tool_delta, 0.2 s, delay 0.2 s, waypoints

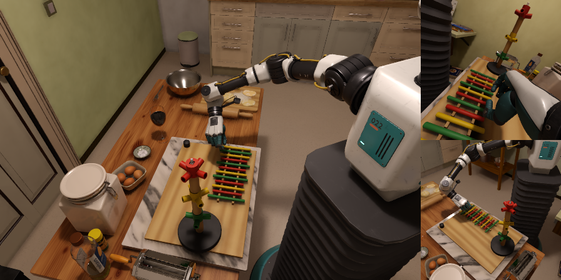R 32 833 835, 25 91 -33, -25 -27 -93, 10, tips 18 29 106, 18 64 108, 6 43 74, -10 40 66, -21 39 59. Base. Camera 1712, -2 69 73, 100 3 0

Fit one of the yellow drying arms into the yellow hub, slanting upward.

R519416541494475493501t499499500i500500500m500501500r500501500l500500500 B500500500
